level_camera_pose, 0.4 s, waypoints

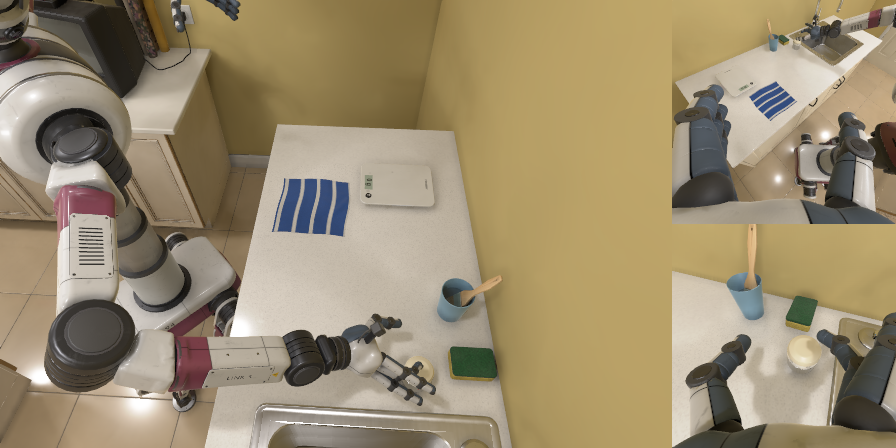R 142 797 305, 87 42 26, 32 -7 -94, 78, tips 0 -49 145, 23 103 129, 0 46 147, -23 102 129. L -313 477 1004, 56 50 -66, -75 -3 -66, 126, tips 0 76 145, 23 -74 147, 0 -74 147, -23 -74 147. Camera 1834, 0 79 61, 100 0 0
R535699326587542526532493406078t500500500i500500500m500500500r500500500 L422619501556550434425497434126t500500500i500500500m500500500r500500500

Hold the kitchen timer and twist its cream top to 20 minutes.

R528718310586523545548491413078
